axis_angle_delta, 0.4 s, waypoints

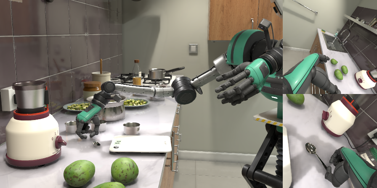R 582 -529 903, 0 -1 -100, 100 1 0, 3, tips 18 34 107, 18 60 108, 7 44 74, -10 40 66, -21 39 60. L 441 7 1176, 55 -71 -44, -74 -66 15, 96, tips 15 12 123, 21 -106 124, 4 -106 125, -13 -107 122, -28 -104 102. Camera 1128 585 1318, -58 -80 -19, -81 59 0

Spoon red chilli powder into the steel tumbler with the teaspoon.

right position: -1.2 0.2 0.7; rotation: -0.01 0.07 -1.00 8.3; gripper: 1.2; thumb: 0.0 -0.6 -0.1; index: -0.1 0.5 0.0; middle: 0.0 0.0 0.0; ring: 0.0 0.0 0.0; little: 0.0 0.0 0.0
left position: 0.0 0.0 0.0
